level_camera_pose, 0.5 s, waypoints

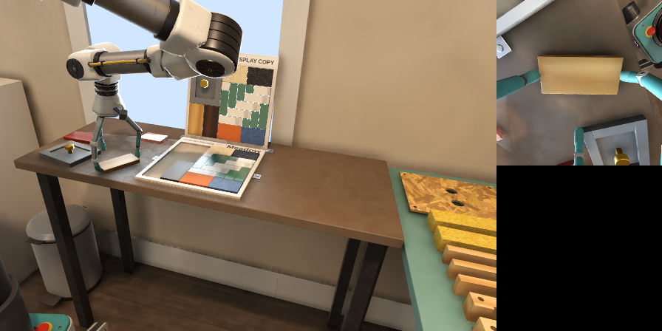R -387 458 892, -9 99 8, -95 -6 -29, 119, tips 0 -68 200, 59 37 200, -52 30 201. Base. Camera 477, 2 47 88, 100 -5 0
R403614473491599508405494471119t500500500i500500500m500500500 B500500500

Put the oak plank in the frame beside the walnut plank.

R409608472491599507409494460102t500507501i493491501m502500500 B500501500
